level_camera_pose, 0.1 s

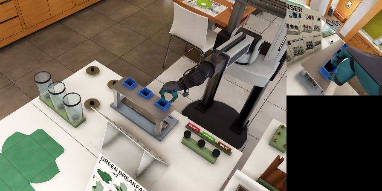R 188 1045 952, -4 100 -5, -90 -2 43, 27, tips 15 27 122, 24 69 123, 7 68 123, -9 31 79, -18 32 70. Base. Camera 2067, 4 73 68, 100 -6 0
R547761488496600495410498543027t500500500i500500500m500500500r500500500l500500500 B500500500

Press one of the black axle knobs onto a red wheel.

R557761480496600497412498547046t500489500i500511500m500511500r500500499
